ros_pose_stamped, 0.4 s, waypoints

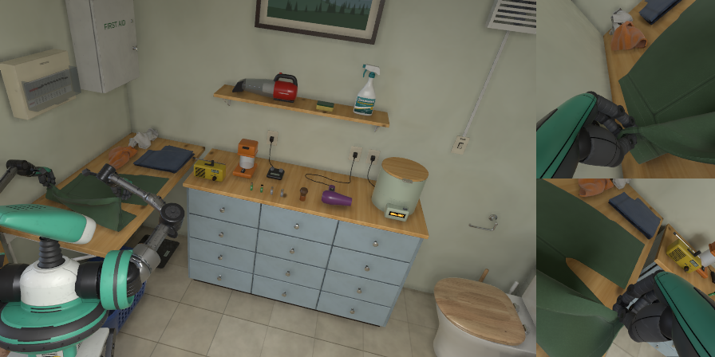R 609 -96 1010, 0 1 -100, 96 -28 0, 0, tips 19 55 119, 27 58 127, 4 50 123, -12 50 122, -27 52 109. L 786 277 954, 11 -3 -99, -95 29 -11, 0, tips 20 -46 122, 28 -58 126, 5 -52 123, -12 -50 122, -28 -52 109. Base. Camera -814 -484 2011, 84 -17 -52, -14 -99 10
right_pose: {position: {x: 0.6093, y: -0.0963, z: 1.0096}, orientation: {x: -0.800, y: -0.600, z: -0.004, w: 0.002}}
right_gripper: {position: 0.0000}
right_thumb: {thumb_x: 0.0194, thumb_y: 0.0545, thumb_z: 0.1186}
right_index: {index_x: 0.0271, index_y: 0.0584, index_z: 0.1265}
right_middle: {middle_x: 0.0041, middle_y: 0.0504, middle_z: 0.1226}
right_ring: {ring_x: -0.0120, ring_y: 0.0497, ring_z: 0.1217}
right_little: {little_x: -0.0272, little_y: 0.0523, little_z: 0.1093}
left_pose: {position: {x: 0.7863, y: 0.2767, z: 0.9543}, orientation: {x: -0.596, y: 0.801, z: -0.042, w: 0.035}}
left_gripper: {position: 0.0000}
left_thumb: {thumb_x: 0.0197, thumb_y: -0.0464, thumb_z: 0.1216}
left_index: {index_x: 0.0276, index_y: -0.0582, index_z: 0.1261}
left_middle: {middle_x: 0.0047, middle_y: -0.0520, middle_z: 0.1231}
left_ring: {ring_x: -0.0121, ring_y: -0.0498, ring_z: 0.1217}
left_little: {little_x: -0.0278, little_y: -0.0523, little_z: 0.1091}
base: {forward: 0.0000, left: 0.0000, turn_left: 0.000}

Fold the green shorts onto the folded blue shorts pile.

right_pose: {position: {x: 0.6097, y: -0.0970, z: 1.0096}, orientation: {x: -0.800, y: -0.600, z: -0.005, w: 0.003}}
right_thumb: {thumb_x: 0.0201, thumb_y: 0.0713, thumb_z: 0.1076}
right_index: {index_x: 0.0195, index_y: 0.0369, index_z: 0.1172}
right_middle: {middle_x: 0.0046, middle_y: 0.0462, middle_z: 0.1205}
right_ring: {ring_x: -0.0120, ring_y: 0.0496, ring_z: 0.1217}
right_little: {little_x: -0.0272, little_y: 0.0522, little_z: 0.1093}
left_pose: {position: {x: 0.7859, y: 0.2758, z: 0.9552}, orientation: {x: -0.596, y: 0.801, z: -0.042, w: 0.035}}
left_thumb: {thumb_x: 0.0193, thumb_y: -0.0723, thumb_z: 0.1066}
left_index: {index_x: 0.0201, index_y: -0.0369, index_z: 0.1168}
left_middle: {middle_x: 0.0049, middle_y: -0.0467, middle_z: 0.1203}
left_ring: {ring_x: -0.0121, ring_y: -0.0506, ring_z: 0.1217}
base: {forward: 0.0534, left: -0.0443, turn_left: 0.031}
